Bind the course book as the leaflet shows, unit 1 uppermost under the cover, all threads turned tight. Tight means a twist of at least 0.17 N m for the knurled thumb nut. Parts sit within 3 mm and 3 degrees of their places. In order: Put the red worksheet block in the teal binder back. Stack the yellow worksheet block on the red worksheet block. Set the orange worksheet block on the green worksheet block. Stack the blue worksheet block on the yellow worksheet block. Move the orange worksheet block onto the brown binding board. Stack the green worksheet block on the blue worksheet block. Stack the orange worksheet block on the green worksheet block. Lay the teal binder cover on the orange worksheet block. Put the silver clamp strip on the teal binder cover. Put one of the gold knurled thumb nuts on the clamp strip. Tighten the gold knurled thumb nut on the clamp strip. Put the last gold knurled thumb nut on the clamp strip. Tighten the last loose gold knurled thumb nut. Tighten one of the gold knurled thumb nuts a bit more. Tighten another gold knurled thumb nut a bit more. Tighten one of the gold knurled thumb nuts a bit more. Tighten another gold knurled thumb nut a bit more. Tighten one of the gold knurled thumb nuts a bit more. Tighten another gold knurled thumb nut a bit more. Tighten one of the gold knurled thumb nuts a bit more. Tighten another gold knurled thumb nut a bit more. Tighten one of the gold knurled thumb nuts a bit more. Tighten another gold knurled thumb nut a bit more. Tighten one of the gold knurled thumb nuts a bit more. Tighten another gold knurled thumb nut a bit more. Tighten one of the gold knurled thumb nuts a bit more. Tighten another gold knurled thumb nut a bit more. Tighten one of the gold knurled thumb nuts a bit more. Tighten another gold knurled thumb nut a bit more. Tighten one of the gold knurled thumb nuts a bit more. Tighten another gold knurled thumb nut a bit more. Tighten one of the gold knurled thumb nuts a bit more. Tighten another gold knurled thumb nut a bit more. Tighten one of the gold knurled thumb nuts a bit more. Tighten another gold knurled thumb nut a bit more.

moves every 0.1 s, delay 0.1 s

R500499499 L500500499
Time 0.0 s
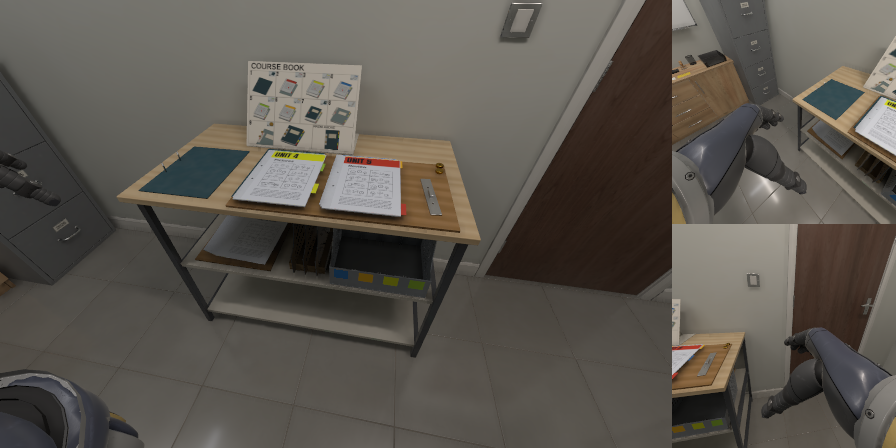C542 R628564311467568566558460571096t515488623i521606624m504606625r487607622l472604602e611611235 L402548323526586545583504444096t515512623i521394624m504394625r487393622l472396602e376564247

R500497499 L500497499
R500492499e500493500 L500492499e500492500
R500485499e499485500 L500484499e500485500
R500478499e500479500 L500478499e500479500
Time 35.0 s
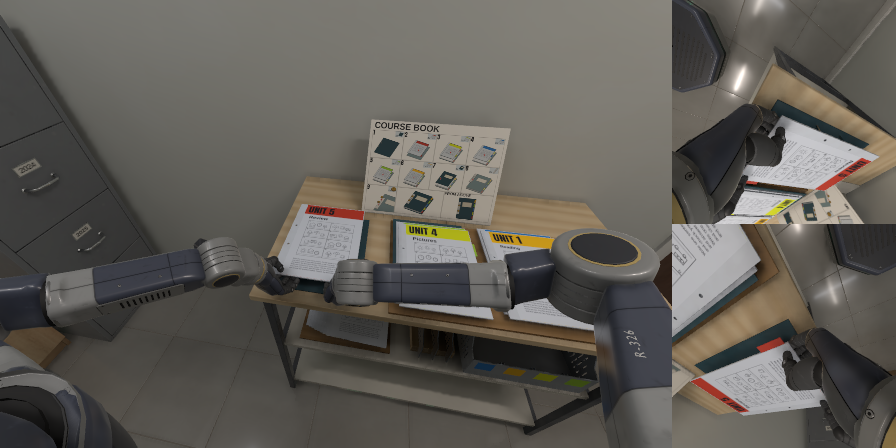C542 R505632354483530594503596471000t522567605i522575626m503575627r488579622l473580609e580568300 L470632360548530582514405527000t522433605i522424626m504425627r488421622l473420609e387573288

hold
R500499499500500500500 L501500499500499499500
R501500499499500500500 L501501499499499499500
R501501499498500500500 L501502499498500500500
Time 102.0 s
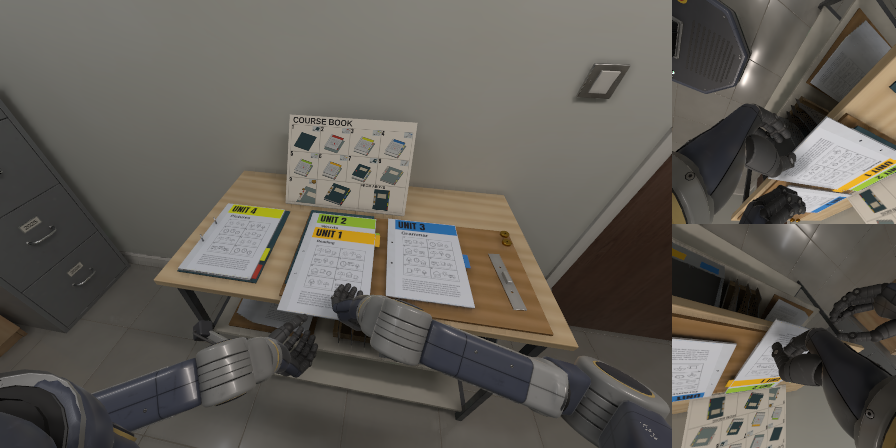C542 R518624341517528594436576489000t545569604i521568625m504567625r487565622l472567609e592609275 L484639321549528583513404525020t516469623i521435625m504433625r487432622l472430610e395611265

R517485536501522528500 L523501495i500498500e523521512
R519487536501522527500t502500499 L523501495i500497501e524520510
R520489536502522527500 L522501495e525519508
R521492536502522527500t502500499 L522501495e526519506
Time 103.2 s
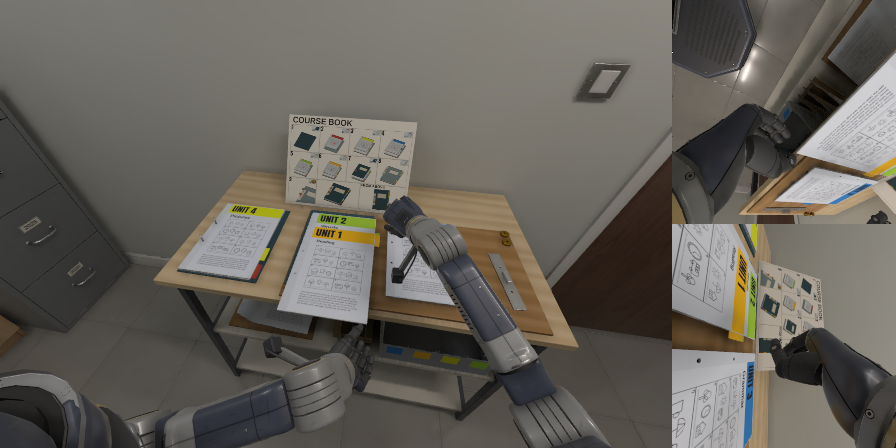C542 R548620388536569563438468571000t552571601i521568625m504567625r487565622l473568609e577620272 L514641316548527583513404523026t515474624i521433626m504433625r487432622l472430610e429633266

R528512533504521528500t503500498 L523500494e532513477
R527514530504519526500t502500499l501500500 L521500495
R524515525503517522500t502500498 L516501496e522506480
R522515522503515520500t502500499l502501499 L514502496e511501500
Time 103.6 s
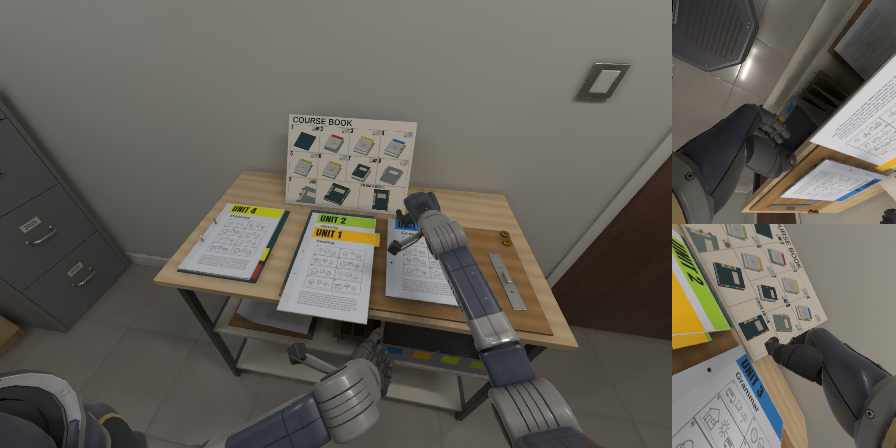C542 R560627401525579557478448582000t555570599i521568625m504567625r487565622l474568609e570620276 L522642314548527584513404524026t515474624i521433626m504433625r487432622l472430610e442637256

R521519522503515520500t502501499l502501499 L513501496e506499517
R521525522503515520500t502501499 L513500497
R514524516502510514500t502501498 L511500498
R505519506501505506500t503500498 L508499498
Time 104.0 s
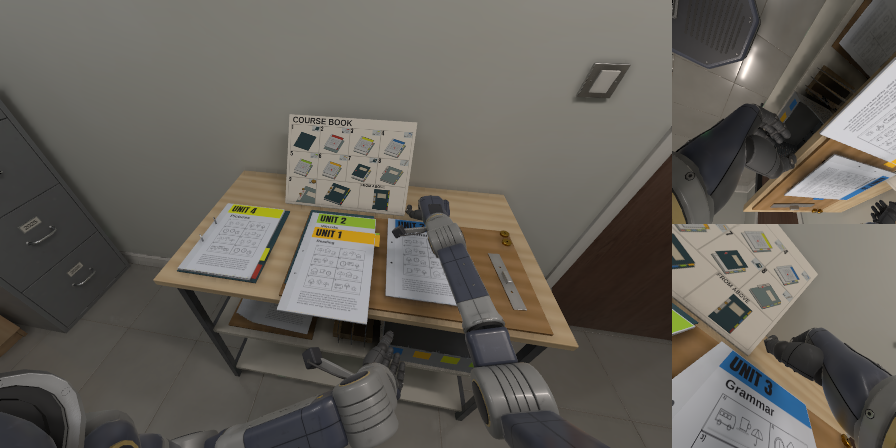C542 R569638409513582555510443582000t558571597i521568625m504567625r487565622l473568609e564616281 L528642313548527584513404523026t515474624i521433626m504433625r487432622l472430610e445636265

R500509500t504499499 L504499498
R498502499501500500500t504499499
Rt504499499
R500499499t504499499
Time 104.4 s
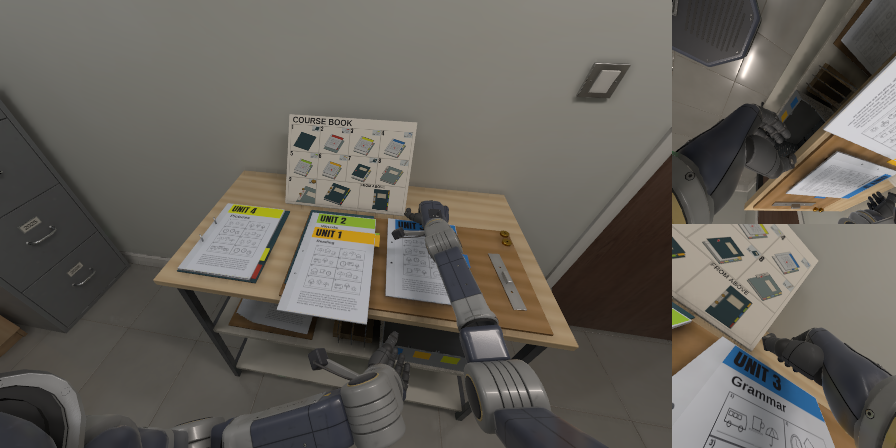C542 R569640410513582556512443581000t562570596i521568625m504567625r487565622l473568609e563616282 L529642313548527584513404523026t515474624i521433626m504433625r487432622l472430610e445636267

Rt505499499
Rt505498499
Rt505498499
Rt505499499 L498500499
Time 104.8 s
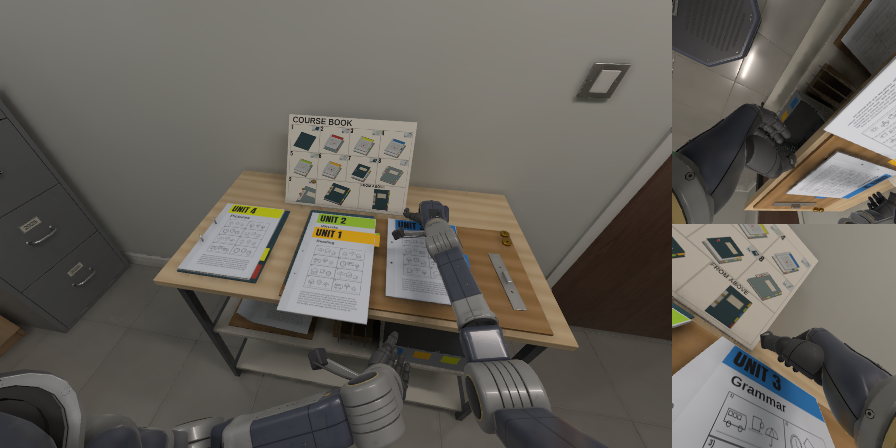C542 R569640410513582556512443581000t568569594i521568625m504567625r487565622l473568609e563616282 L529642313548527584513404523026t515474624i521433626m504433625r487432622l472430610e445636267

hold
Rt504500499
Rt504499499 L500500499501500500500
Rt504499499
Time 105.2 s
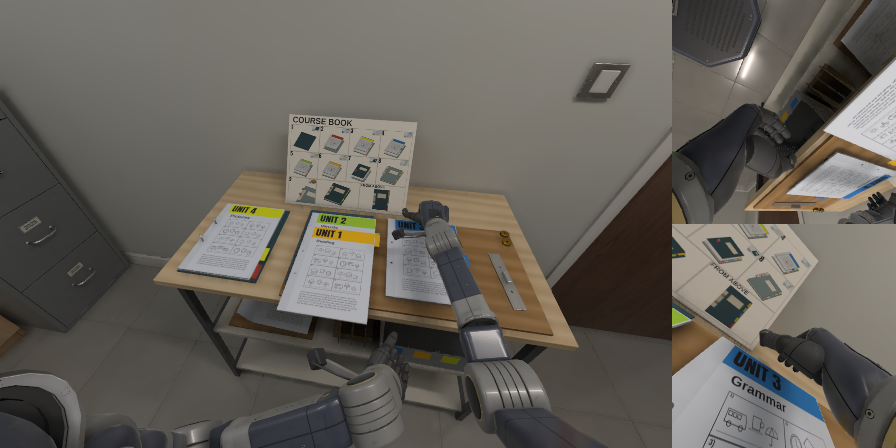C542 R569640410513582556512443581000t573568593i521568625m504567625r487565622l473568609e563616282 L529642313548526584513404523026t515474624i521433626m504433625r487432622l472430610e445636266

R499500499t503500499
R499506499t502501498
R499511499
R499511498t501501498
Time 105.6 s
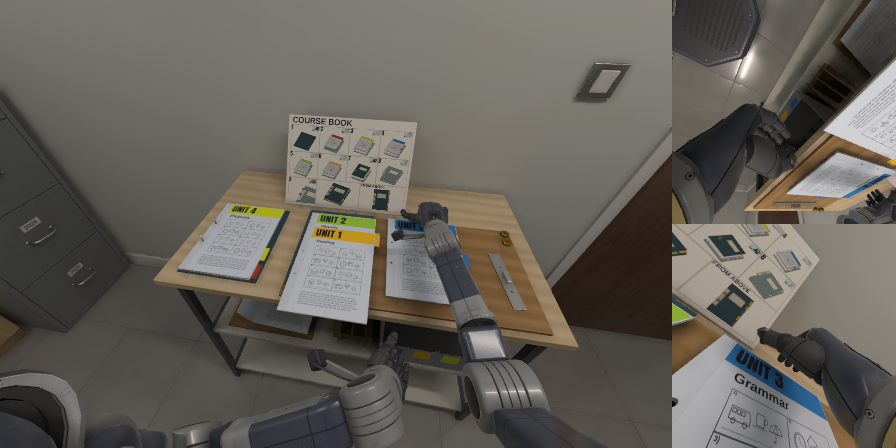C542 R569642410513582556512443581000t577568591i521568625m504567625r487565622l473568609e563617282 L529642313548526584513403522026t515474624i521433626m504433625r487432622l472430610e445636266

R499507496t500502497
R498502491t499503497
R498499485t499503497
R496500476t498503497i500499500m499500500
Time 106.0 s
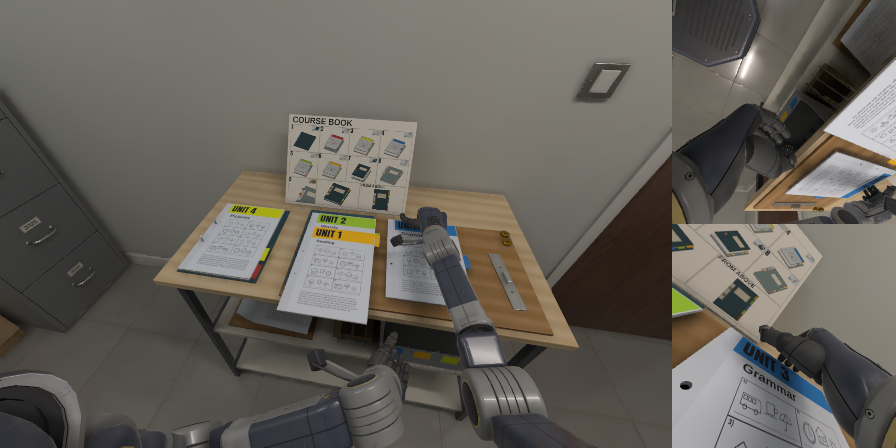C542 R568645407513582556512443581000t577571588i521568625m504568625r487565622l473568609e562618280 L529642313548526584513403523026t515474624i521433626m504433625r487432622l472430610e445636266

R495500470t499503498
R495500468t499503498i500498500m499499500
R495500470t499502498i500497499m500499499r501500499
R495500473t499500500i500497499
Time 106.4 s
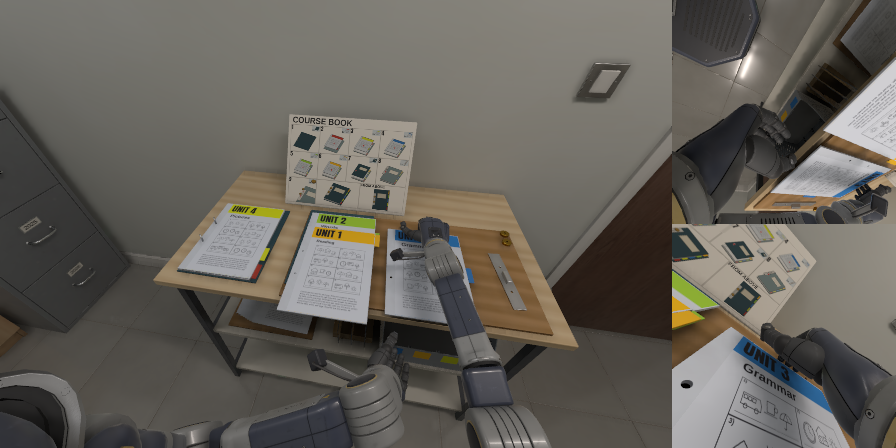C542 R566645394513582556512442581000t575575585i521567625m503567625r487565622l473568609e562628266 L529642313548526584513403522026t515474624i521433626m504433625r487432622l472430610e445636266

R496500478t498499501i500497499
R498499488t498499502m501500500
Rt498499502i500499500r500500501
Rt498499502i500501501
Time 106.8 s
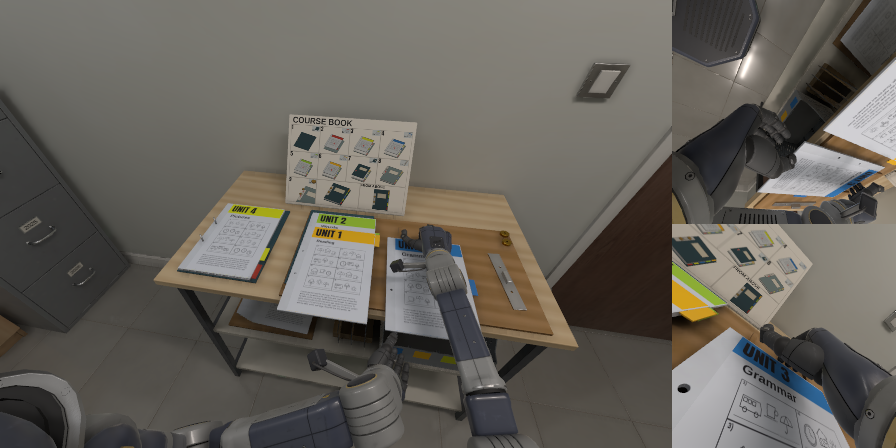C542 R565645388513582556512443581000t573574586i521566625m504567625r488565621l473568609e562631261 L529642313548526584513403522026t515474624i521433626m504433625r487432622l472430610e445636266

Rt499498502i500503501m500500501
R499499499i500502501
Ri500501500
Rt501499501i500499500e508498501
Re516497502
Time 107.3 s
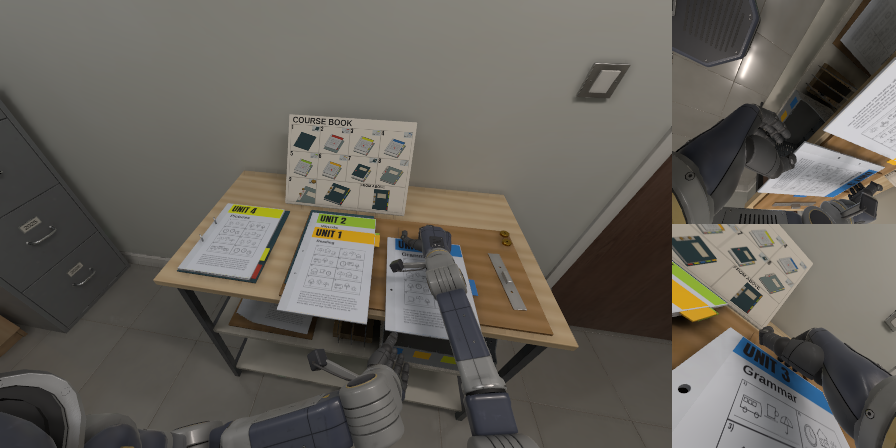C542 R565645388513582556512443581000t572572588i521568626m504567626r488565622l473568609e563631261 L529642313548526584513403522026t515474624i521433626m504433625r487432622l472430610e445636266

Rt501499500e519496503
Rt501499500e519495503
Rt501499500e519494503
Rt501500500e520493504
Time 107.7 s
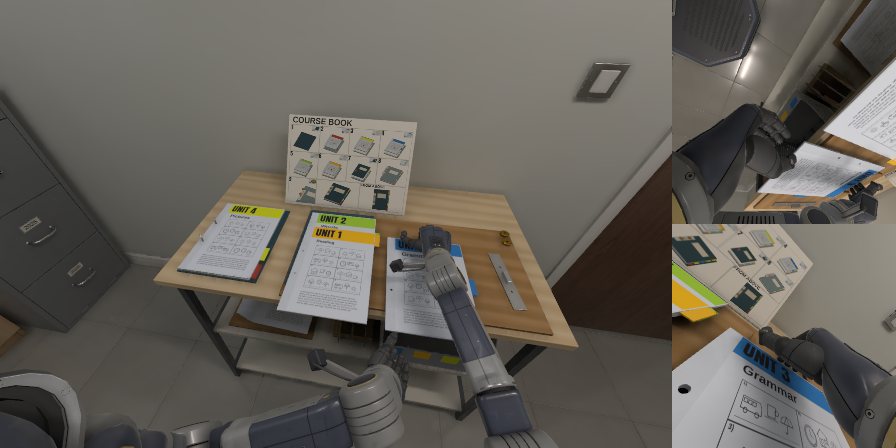C542 R565645388513582556512443581000t573571589i521567626m504567626r488565622l473568609e569630261 L529642313548526584513403522026t515474624i521433626m504433625r487432622l472430610e445636266

Re520491505
Re521490505
Rt501500500e521489506
Re521488507
